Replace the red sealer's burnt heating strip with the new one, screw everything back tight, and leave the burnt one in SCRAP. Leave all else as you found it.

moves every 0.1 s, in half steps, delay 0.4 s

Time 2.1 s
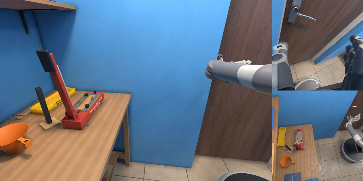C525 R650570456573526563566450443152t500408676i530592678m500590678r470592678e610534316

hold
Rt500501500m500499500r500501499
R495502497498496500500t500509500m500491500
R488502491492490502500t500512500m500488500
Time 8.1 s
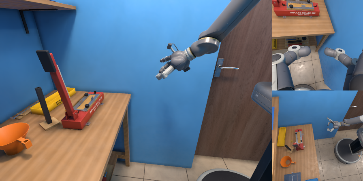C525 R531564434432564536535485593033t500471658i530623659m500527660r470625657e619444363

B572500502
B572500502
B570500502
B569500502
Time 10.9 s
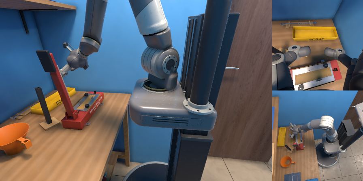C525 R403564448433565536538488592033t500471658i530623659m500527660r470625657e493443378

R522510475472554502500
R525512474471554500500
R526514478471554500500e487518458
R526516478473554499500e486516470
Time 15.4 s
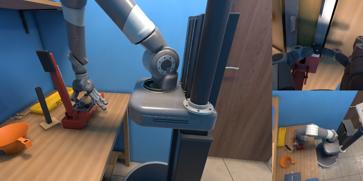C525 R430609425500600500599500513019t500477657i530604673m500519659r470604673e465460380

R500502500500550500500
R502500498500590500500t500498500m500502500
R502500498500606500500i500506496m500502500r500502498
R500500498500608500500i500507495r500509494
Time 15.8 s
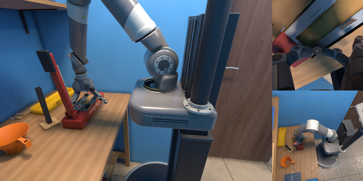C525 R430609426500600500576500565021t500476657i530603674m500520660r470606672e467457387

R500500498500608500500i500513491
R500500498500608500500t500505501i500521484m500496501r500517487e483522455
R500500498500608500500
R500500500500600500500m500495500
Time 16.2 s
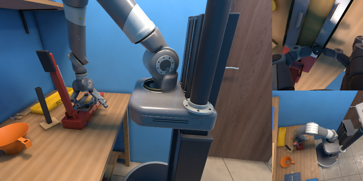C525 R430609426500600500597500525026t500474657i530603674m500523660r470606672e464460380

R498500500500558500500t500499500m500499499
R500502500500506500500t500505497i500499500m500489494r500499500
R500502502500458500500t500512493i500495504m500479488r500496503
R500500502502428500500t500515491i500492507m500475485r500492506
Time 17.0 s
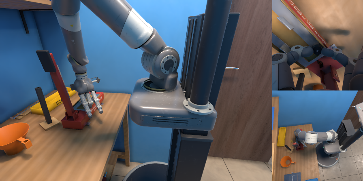C525 R430609425500600500569500428018t500478657i530619662m500519659r470619662e459466368

R499500504500414500500t500510495m500484492r500503498
R499500504500414500500t500507497i500502498m500488495r500504498
R499500504500414500500t500502499i500502499m500496499r500502499
R498500502500420500500t500499500m500501500r500501500
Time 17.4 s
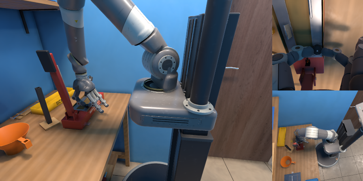C525 R430609425500600500597500477018t500478657i530610669m500519659r470606671e463461376

R498502502500454500500t500498500i500503498m500502500
R500502502498498500500t500497500m500504500
R502502500498550500500t500496500
R502500498500590500500i500505497m500503500r500503499e487510468
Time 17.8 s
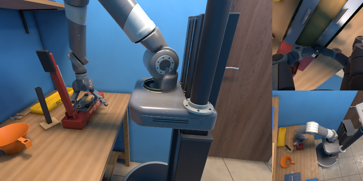C525 R430609426500600500587500550018t500478657i530603673m500519660r470606672e466458384

R502500498500606500500
R502500498500610500500i500509494r500506496
R500500498500610500500i500512491m500501500r500509494
R498500498500608500500t500506500i500517486m500496500r500517486
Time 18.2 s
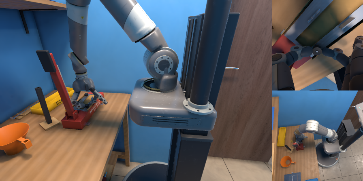C525 R430609426500600500580500560023t500475658i530603673m500522660r470605672e466458385

R498500498500606500500
R500500500500598500500m500495500
R500500500500558500500t500503500m500501500
R500502500500508500500t500504497i500504496m500490495r500499501
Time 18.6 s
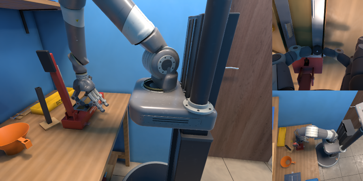C525 R430609426500600500596500473028t500473657i530610669m500524660r470610669e462462375

R500502500500460500500t500510494i500500499m500480489r500495505
R502500500500426500500t500514492i500496503m500474485r500492506e516476540
R502500502500414500500t500512493i500495504m500477487r500492506
R500500502500412500500t500513493i500495503m500478488r500492506
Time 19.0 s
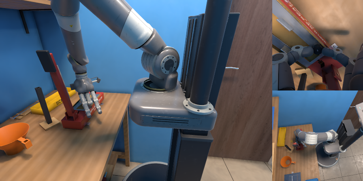C525 R430609425500600500560500420020t500478658i530619662m500521660r470623658e459467365

R500500502500414500500t500512494i500497502m500480490r500492505
R501500504500414500500t500510495i500498501m500482491r500492505
R501500504500414500500i500501499m500484492r500492505
R499502504500414500500t500507497i500502499m500488495
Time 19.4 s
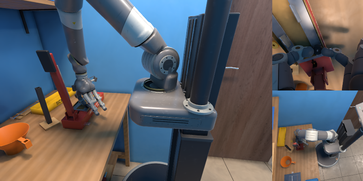C525 R430609425500600500589500454017t500479657i530612667m500519659r470616663e461463372

R499502504500414500500t500502499i500503498m500496498r500501500
R499502504500420500500t500499500i500503498m500501500r500505497
R499502504500456500500t500498500m500502500
R498502502500498500500t500497500m500503500
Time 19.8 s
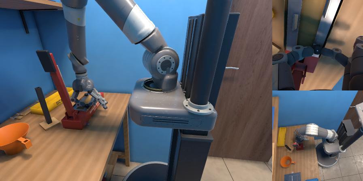C525 R430609425500600500598500519017t500479657i530605672m500519659r470608669e465459381

R500502500500550500500t500497500m500503500r500501499e493506485
R502500500500592500500t500497500
R502500498500608500500
R502500498500608500500
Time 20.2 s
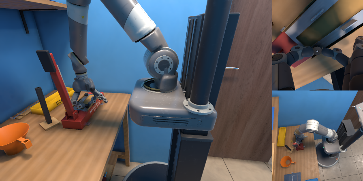C525 R430609426500600500575500566020t500477657i530604673m500520659r470610668e467457387

R500500498500608500500i500509494m500501500r500506496
R500500498500608500500t500505501i500521484m500497501r500514490
R500500498500606500500t500506501m500496501r500513490e482526451
R498500498500600500500t500505501
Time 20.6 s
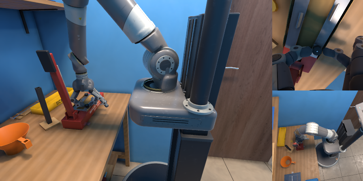C525 R430609426500600500599500514026t500474657i530604673m500523659r470611667e465460380

R498500500500562500500t500502499m500495498r500501499
R500502500500520500500t500507495i500498501m500485491r500499501
Rt500513492i500493506m500477485r500496503
Rt500512493i500490508m500479487r500492506
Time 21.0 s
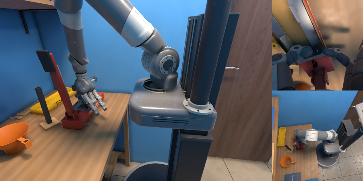C525 R430609425500600500577500437022t500476658i530619662m500522660r470623659e460465369

R500500502500492500500t500512494i500492506m500480489r500491507
R502500502500462500500t500511495i500494504m500481491r500492506
R502500502500428500500i500497502m500482491r500492505
R502500502500414498500t500510496m500483492r500494504
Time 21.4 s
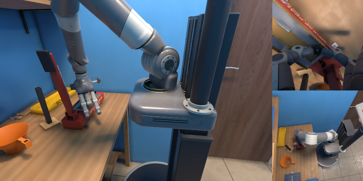C525 R429609425500600500557500418017t500478657i530619662m500519659r470620661e459468365

R500500502500412498500t500509496i500502499m500485493r500494503
R501500504500410500500t500508497m500487494r500494504
R501500504500410500500t500507497
R501502504500412500500t500506497m500488494r500495503
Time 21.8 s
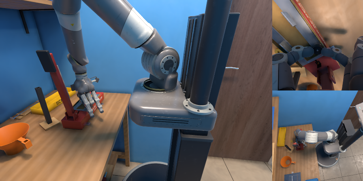C525 R429609425500600500572500431017t500479657i530607671m500519659r470611668e460465369

R501502504500412500500t500505498m500491496r500498501
R499500504500412500500t500502499m500497499r500501499
R499500504500420500500t500499500i500499500m500501500r500503498
R499502504500454500500t500498500m500502500
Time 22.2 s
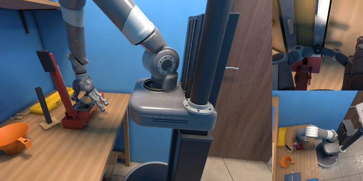C525 R430609425500600500600500501017t500479657i530608671m500519660r470603673e464461378

R498502502498498500500t500497500m500503500e500500512
R500502500498550500500t500497500i500500501m500503500e494506491
R502500500500590500500t500497500i500498502m500503500
R502500498500606500500
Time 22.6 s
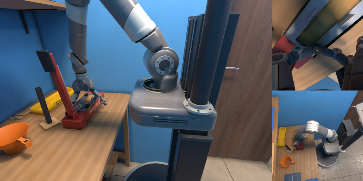C525 R430609426500600501579500562019t500478657i530608671m500520660r470602673e467457385

R502500498500608500500i500501500m500501500
R500500500500608500500i500508494r500509494
R500500498500608500500t500505501i500519485m500496500r500521484
R498500498500608500500m500495500r500520485e480528451
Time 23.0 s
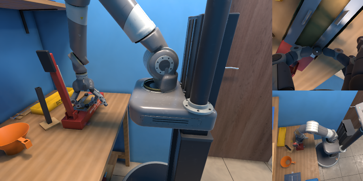C525 R430609426500600500589500545025t500475657i530607671m500523660r470603673e466459383

R498500498500600500500
R500500500500558500500t500502499i500507494m500495498r500505496
R500502500500506500500t500508495i500501499m500484491r500496504
R502502502500460500500t500515491i500495504m500475484r500493506
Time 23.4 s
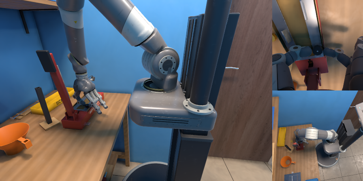C525 R430609426500600500589500454026t500474657i530610669m500524660r470611667e461464372

R500500502500428500500i500491507m500477486
R500500502500414500500r500492506
R500500502500412500500t500513494i500492506m500479489r500492506
R501500504500414500500t500512494i500492505m500480490r500492506
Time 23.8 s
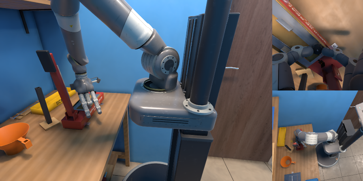C525 R429609425500600500559500419020t500477658i530622659m500520660r470624657e459467366

R501500504500414500500t500510495i500492505m500482491r500492505
R501500504500414500500i500492505m500483492r500492505
R501500504500414500500t500507497m500488495r500496503
R499500504500414500500t500502499i500501500m500496498r500502499
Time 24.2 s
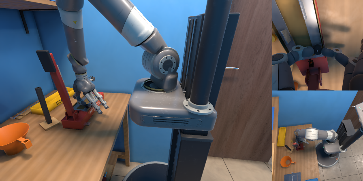C525 R430609425500600500592500461017t500479657i530615665m500519659r470616664e462462374

R499500504500420500500t500499500i500504497m500501500r500505497
R499500504500454500500t500498500m500502500
R499500504500498500500t500497500m500503500
R500502500500550498500t500497500i500502499e491506487
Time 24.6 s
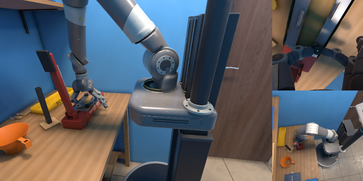C525 R430609425500600500594500535017t500479657i530605672m500519659r470606671e465459382

R502502498500592500500
R502500498500608500500t500498500
R502500498500608500500t500499500
R500500498500608500500
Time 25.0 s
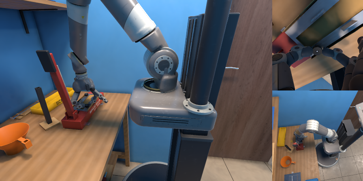C525 R429609426499600500576500564022t500476657i530608669m500521660r470610669e467457386

R500500500500608500500t500505501i500515488m500496501r500514488
R498500500500608500500
R498500498500598500500m500496500r500512490
R498500498500556500500t500502499i500504496m500494497r500504496
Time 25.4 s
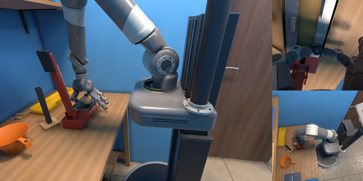C525 R430609426500600500600500494026t500474657i530609669m500523660r470610669e464461378

R500502500500508500500t500508495i500496504m500483490r500496503
R502502502500460500500t500514491i500493506m500475484r500492506
R502500502500426500500t500513493i500492506m500478487r500492506
R502500502500414500500i500492506m500478488r500492506
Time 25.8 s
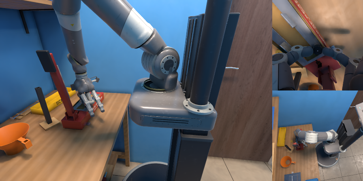C525 R429609426500600500564500423021t500477658i530623659m500521661r470623658e459467366

R503500504500414500500t500512494i500492506m500480489r500492505
R501500504500414500500t500511495i500492505m500482491r500492505
R501500504500412500500t500510496i500492505m500483492r500492505
R501500504500412500500t500509496i500492505m500484493r500494504e517480545
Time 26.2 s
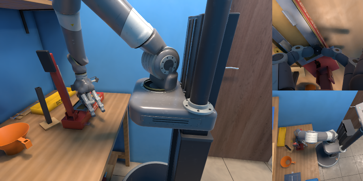C525 R429609425500600500580500439017t500479657i530617663m500519659r470617662e460465369

R501500504500414500500t500506497i500495503m500488495r500497502
R499500504500414500500t500502499i500501500m500496498r500502499
R499500504500420500500t500499500i500504497m500501500r500504497
R499500504500456500500t500498500m500502500
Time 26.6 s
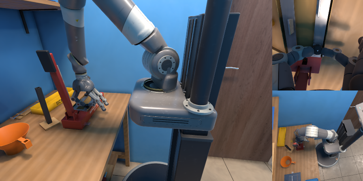C525 R430609425500600500600500502017t500479657i530608670m500519659r470608668e464461378

R499500504500498500500t500497500m500503500
R500502500500550500500
R502502500500590500500t500498500
R502500498500606500500i500501500
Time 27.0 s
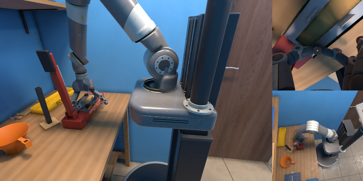C525 R430609426500600500578500562019t500478657i530606671m500520660r470607669e467457386

R500500498498608500500
R500500498500608500500
R500500498500608500500t500505500i500516488m500496500r500516489e482524453
R500500498500608500500t500503499i500515489m500496498r500515490
